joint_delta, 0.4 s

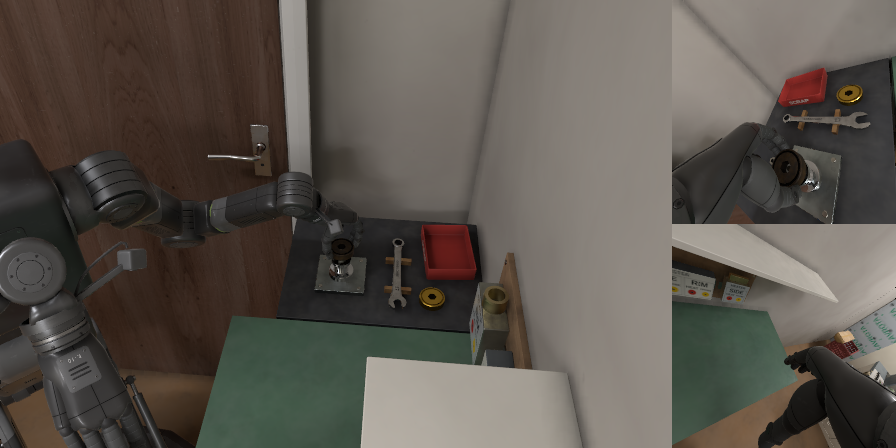R joints 117 6 -88 95 -100 91 -92, 427 82 378, 0 0 -100, 100 0 0, 96, tips 15 -12 123, 21 106 124, 4 106 125, -13 107 122, -28 104 102. L joints -28 24 65 122 12 -99 48, 94 643 96, 1 0 -100, 8 -100 0, 50, tips 16 -14 124, 24 -79 125, 6 -79 125, -10 -41 57, -22 -42 51. Torso joints 364. Base. Camera 884 71 1059, -60 42 -68, 57 82 0

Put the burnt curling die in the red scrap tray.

R500499500499500500500500 L542596493381497499514485t501486498i499508499m500508498r500499499l500500500 B500500500
